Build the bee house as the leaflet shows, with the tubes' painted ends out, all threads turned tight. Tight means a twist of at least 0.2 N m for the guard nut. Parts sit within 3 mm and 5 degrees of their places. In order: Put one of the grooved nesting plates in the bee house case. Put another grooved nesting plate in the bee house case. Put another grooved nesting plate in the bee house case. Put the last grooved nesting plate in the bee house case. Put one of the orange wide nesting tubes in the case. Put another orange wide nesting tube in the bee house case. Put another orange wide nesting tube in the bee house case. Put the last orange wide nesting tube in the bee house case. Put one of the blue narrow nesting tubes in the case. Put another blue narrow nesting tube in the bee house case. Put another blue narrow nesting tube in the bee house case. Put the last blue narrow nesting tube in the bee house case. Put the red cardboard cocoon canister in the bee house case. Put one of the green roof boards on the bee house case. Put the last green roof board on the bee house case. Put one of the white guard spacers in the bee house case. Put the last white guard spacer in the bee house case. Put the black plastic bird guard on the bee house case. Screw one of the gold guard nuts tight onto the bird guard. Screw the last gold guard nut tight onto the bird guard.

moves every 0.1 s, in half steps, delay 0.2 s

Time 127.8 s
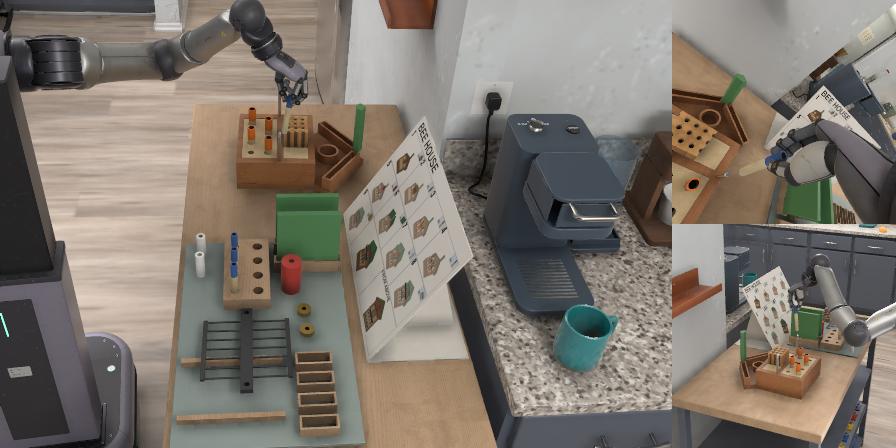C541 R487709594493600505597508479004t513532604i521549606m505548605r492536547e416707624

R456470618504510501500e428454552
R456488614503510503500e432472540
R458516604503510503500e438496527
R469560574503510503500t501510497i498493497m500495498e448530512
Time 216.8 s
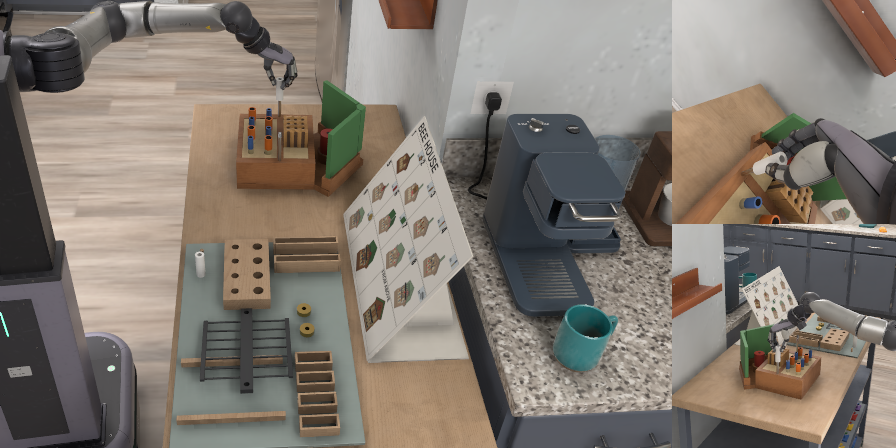C541 R480730643501600505599498516010t513527604i518550606m504549605r490544602e383696641

R497548497t501510497i499492497m500498499e502532492
R499536498t500503499i500497499m500499500e502520494
R499524498t500499500i500501500m500501500r500501500
R499512498t500498500i500502500m500502500r500503500
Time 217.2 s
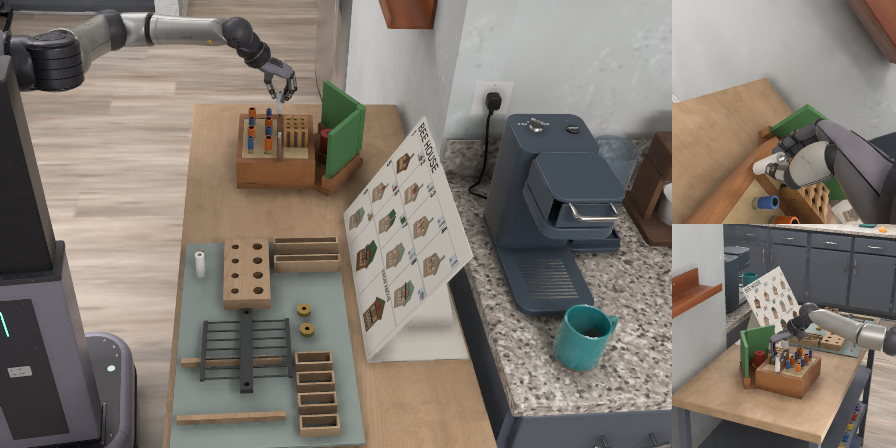C541 R480739643500600505599499516010t513527604i518550606m504550605r490544602e383700640

Rt500497500i500503500m500504500r500504500
Rt500496500i500504500m500505500r500505500
Rt500494500i500508500m500507500r500512500
Rt500496500i500506500
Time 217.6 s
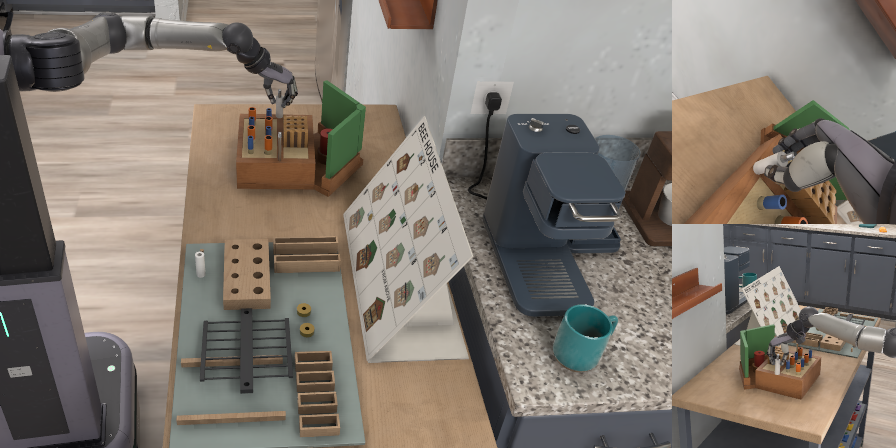C541 R480742643500600505599499516016t513524604i518553606m504552605r490547602e382702640

Rt500498500i499503499r500509500
hold
hold
R497496497
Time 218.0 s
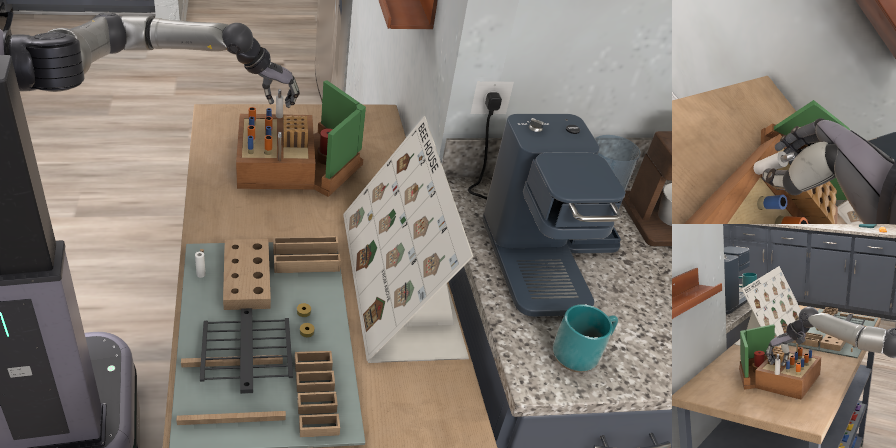C541 R480742643500600505599499516026t513520604i517558605m504559605r490559602e382702640

hold
hold
R499498498
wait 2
R499480498
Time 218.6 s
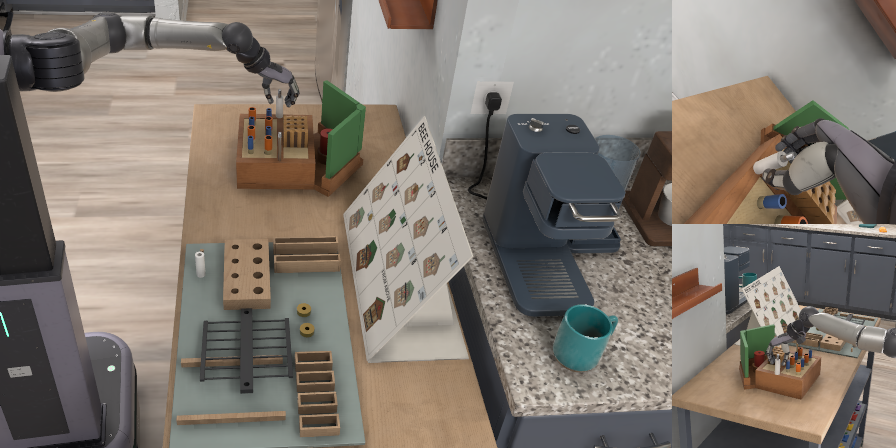C541 R480741643500600505599499516026t513520604i517559605m504559605r490559602e382702640

R499458496
R500426485e511470505
R505408470e522462504
R514414438498500499500e535466500
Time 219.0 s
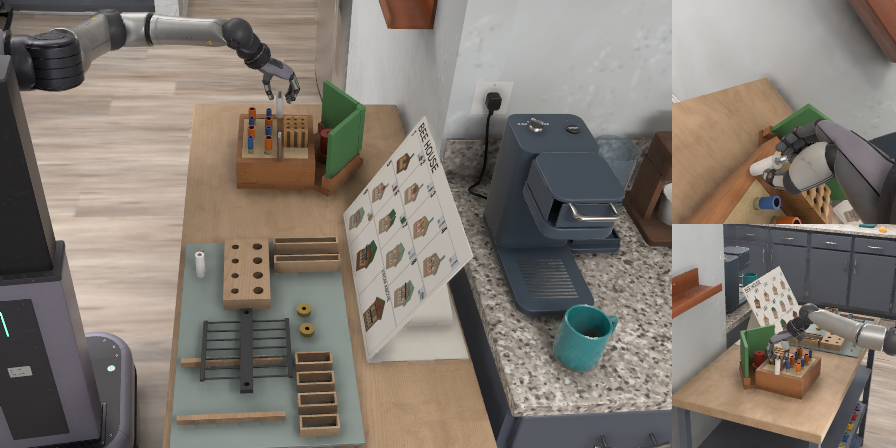C541 R480738643500600505599499516026t513520604i517559605m504559605r490559602e383700640

R524438405e552472495
R532474380e564486488
R534500370e572492482
R533514368e578498475
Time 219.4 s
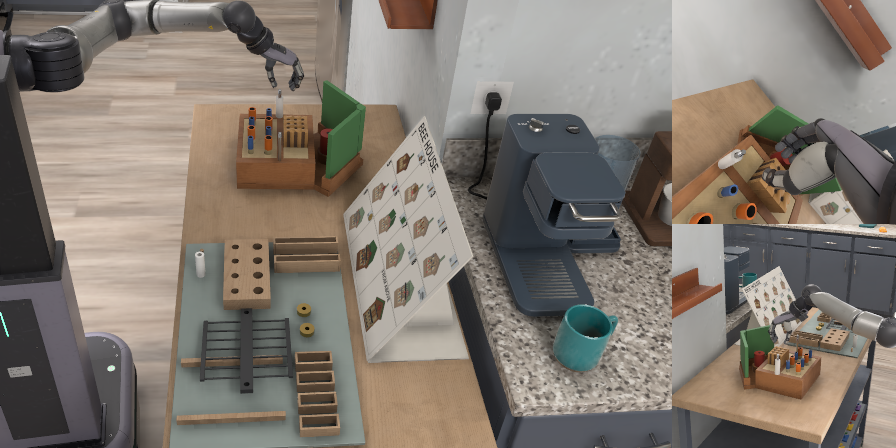C541 R484724629501600504599499516026t513520604i517559605m504559605r490559602e390693640

R530516365498500499500e580502470
R522516365e577502467
R511516364e574502463
R497518363e568506462
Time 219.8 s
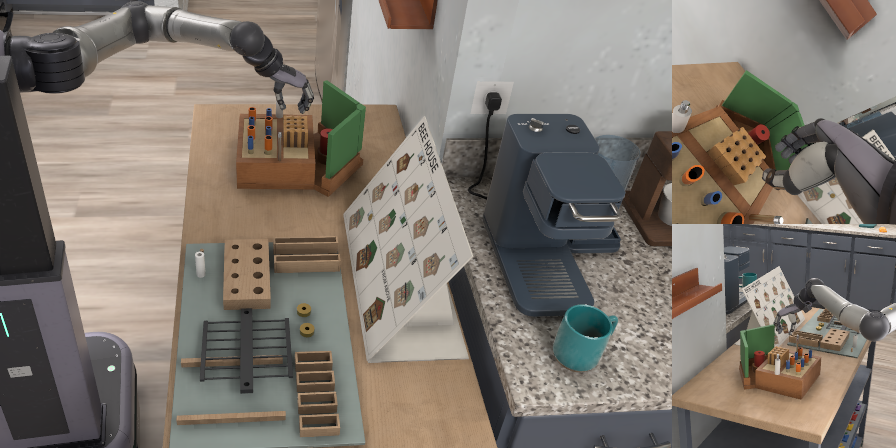C541 R490727607501600504599499516026t513520604i517559605m504559605r490559602e403693636

R484518364
R471516366498500501500
R460516369
R448516374
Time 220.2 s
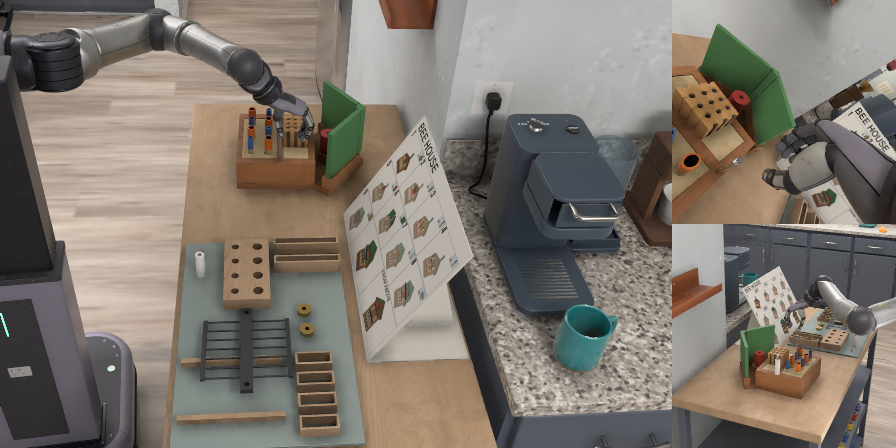C541 R488730583501600503599499516026t513520604i517559605m504559605r490559602e415693629

R439516375
R432514379
R426514384
R421514387498502501500
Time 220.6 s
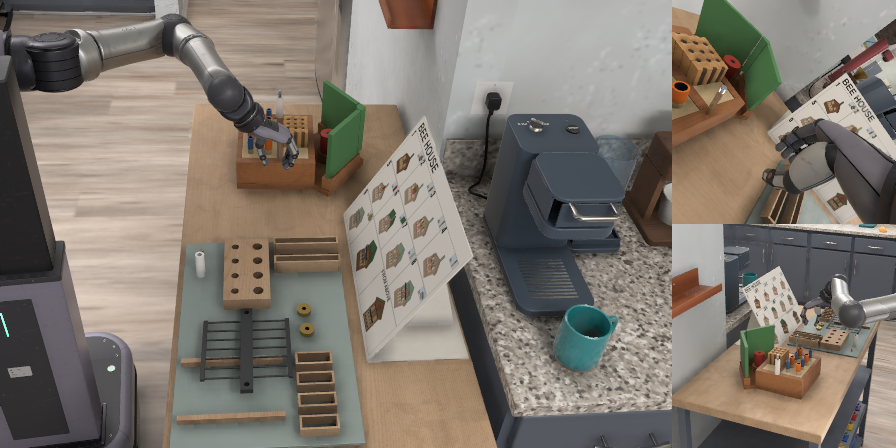C541 R479733562500600502599499516026t513520604i517559605m504559605r490559602e425692620

R419514388
R416514389
R416514389
R416516391
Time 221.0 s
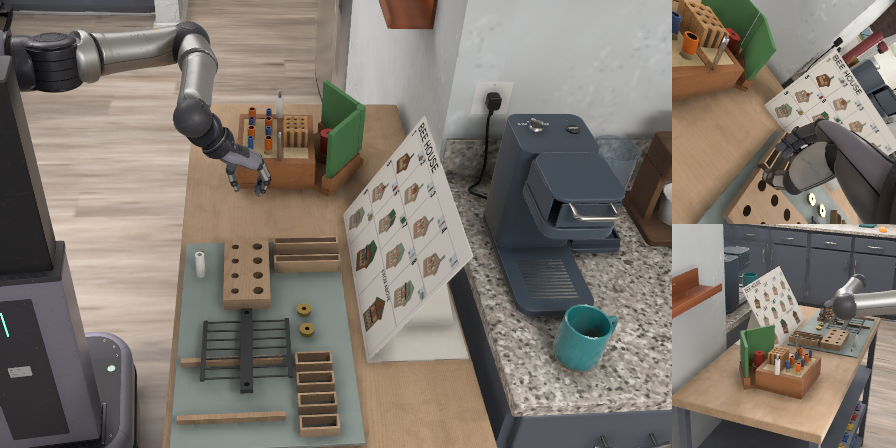C541 R465736543500600501599500515026t513520604i517559605m504559605r490559602e434690608

R419524394498500499500
R431544409
R445566427
R465570456
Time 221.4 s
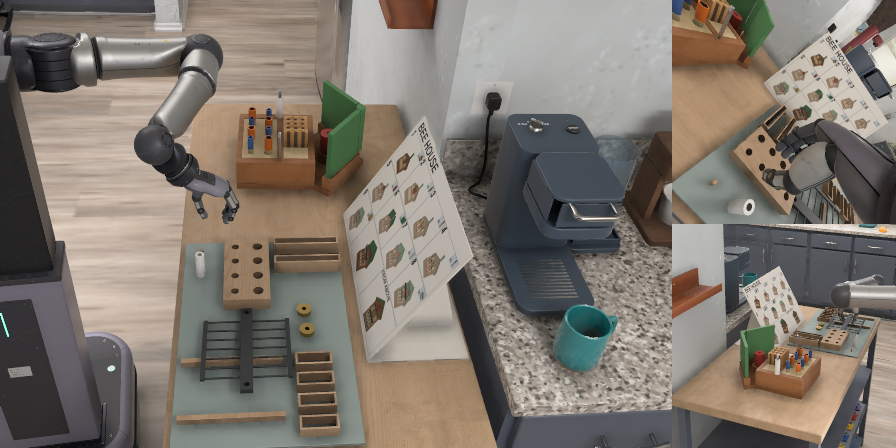C541 R453739527501600501599499515026t513520604i517559605m504559605r490559602e441688593

R482558478498500501500
R494536492
hold
hold
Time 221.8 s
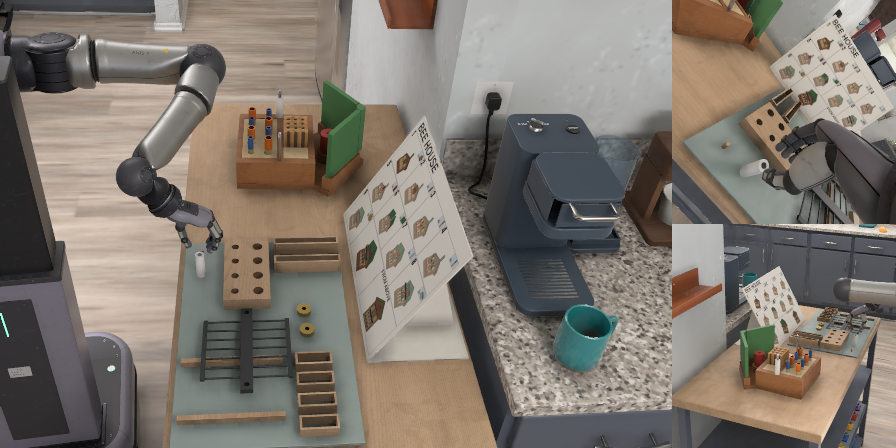C541 R447750519500600500599500515026t513520604i517559605m504559605r490559602e444687579

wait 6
R498502499
hold
hold
hold
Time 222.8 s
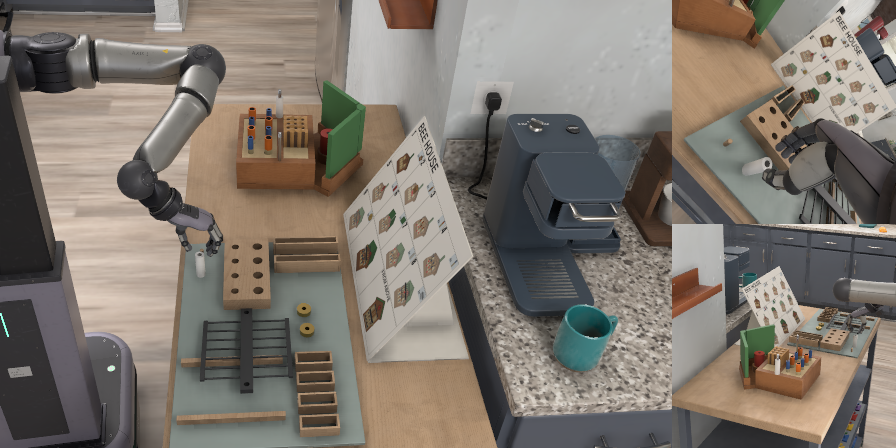C541 R447751519500600500599500515026t513520604i517559605m504559605r490559602e444687580

R497514497502500501500
R497528497t500505500i500497500m500496500r500495500
R497540497r500494500
R497538497t500505500i500496500m500496500
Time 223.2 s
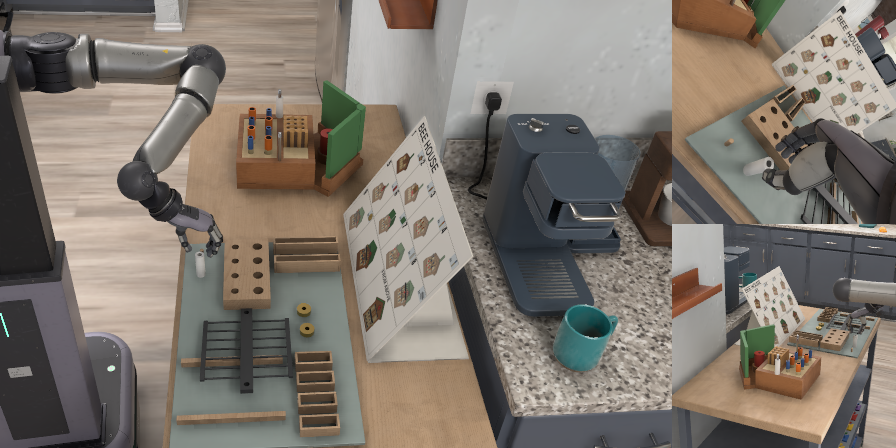C541 R447753519500600500599500515025t513520605i517558605m504558605r490559602e444687579

R497526497t500504500i500496500m500495500r500494500
Rt500504500r500494500
Rt500504500i500496500m500495500r500494500
Rt500501500i500496500m500497500r500494500
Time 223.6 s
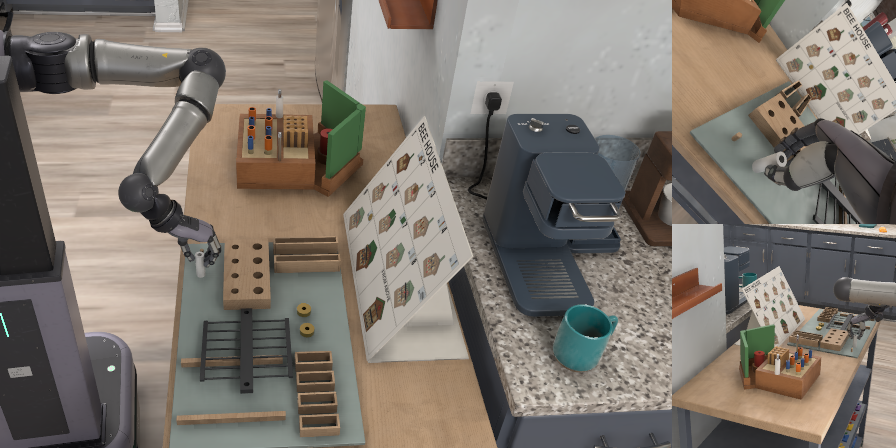C541 R447758519500600500599500515015t513526605i517554605m504553605r490552603e444687577

Rt500502499i500501500m500499500r500498500
Rt500507498i500499499m500499499
R499488498t501513496i500496499m500498499
R499474498t501515495i500493498m500496498
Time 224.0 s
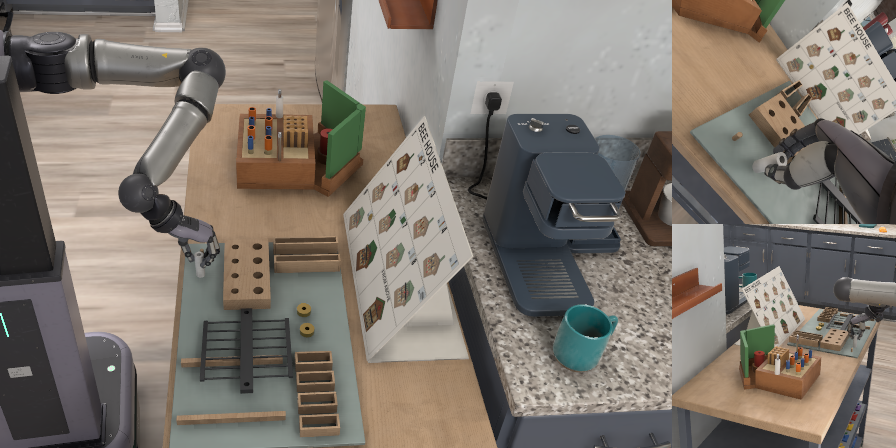C541 R447758519500600500599500515013t513526605i517553605m504551606r490546603e444687577

R499464498t501513496m500495498
R498466499i500492497m500494497
R498476499t500507498i500495498m500495498
hold
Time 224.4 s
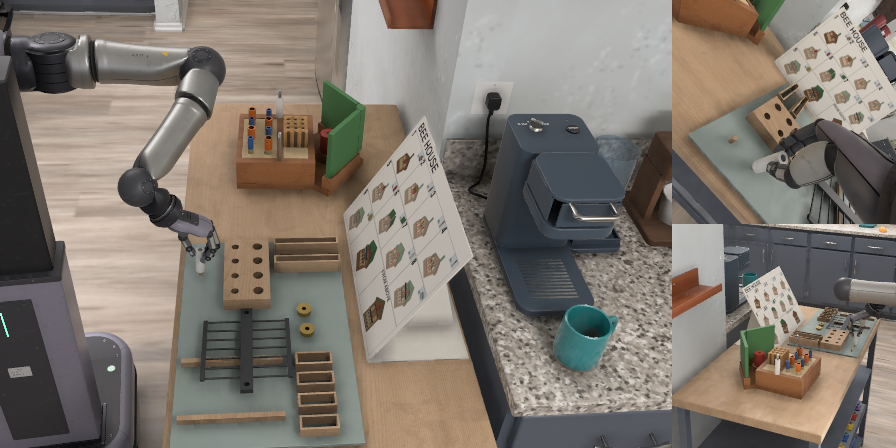C541 R447754519500600500599500515010t513529604i518552605m503552606r490547603e444687578

R499496498t500508498
hold
hold
hold
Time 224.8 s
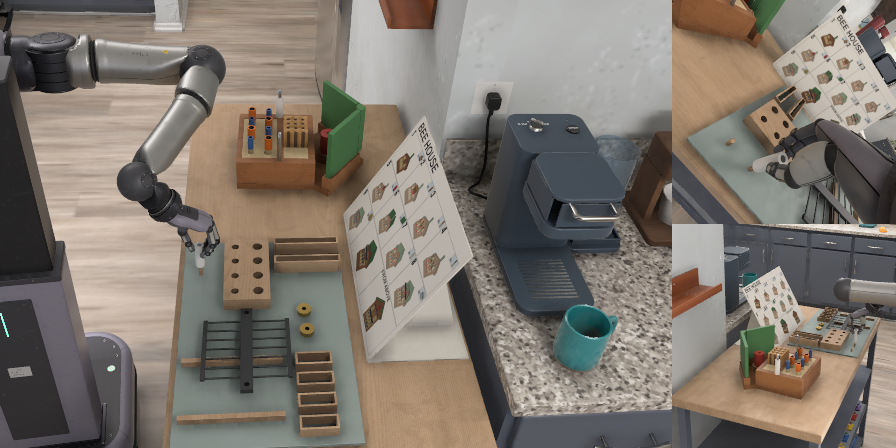C541 R447752519500600500599500515011t513528604i518552605m503552605r490547603e444687579

R512494510
R527486523
R551474546
R568464564
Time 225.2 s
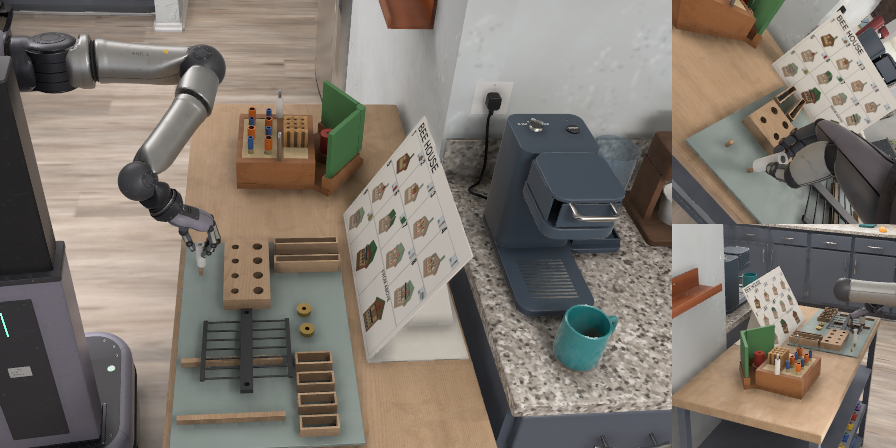C541 R448751520500600500599500515011t513528604i518552604m503552605r490547603e444687580

R580458580499498498500
R585454586
R583450592
R582450595
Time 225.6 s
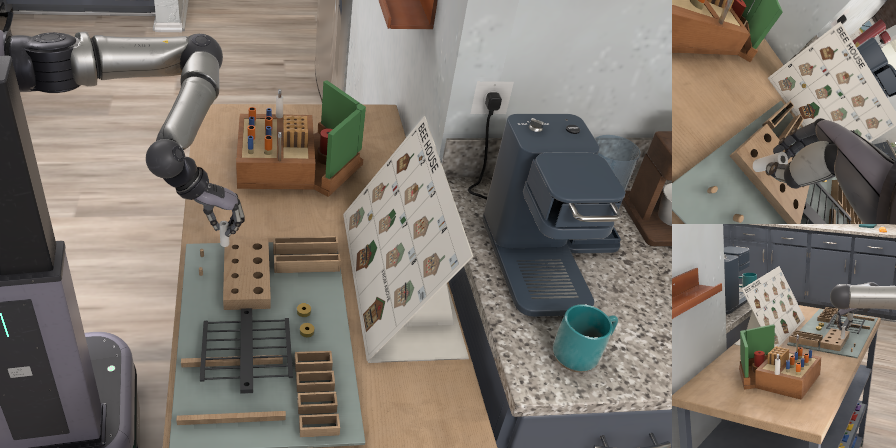C541 R460745532500600500599500516011t513528604i518552604m503552605r490547603e440689594

R577448598
R572448601
R563446604499500498500
R553444610
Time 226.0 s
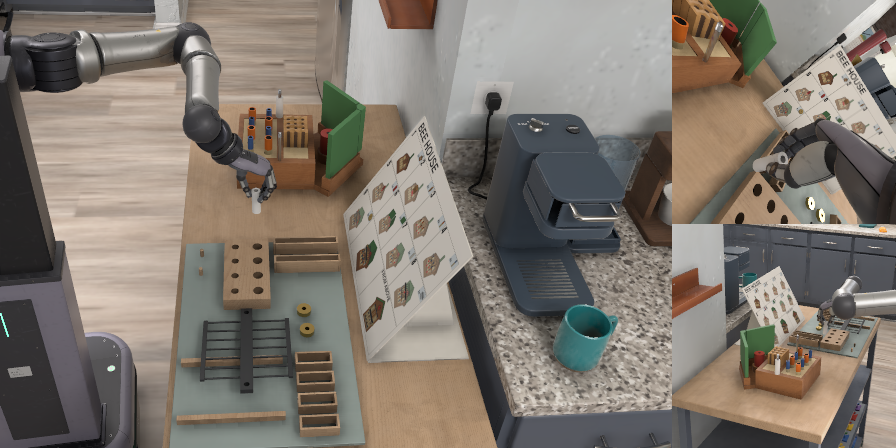C541 R474737548500600499599500516011t513528604i518552604m503552605r490547603e432691611

R537442615
R523442620t500510497i499496499e434508562
R506442621t501511496i499495499m501495498e428508560
R493446621t501513496i499494499e428510552
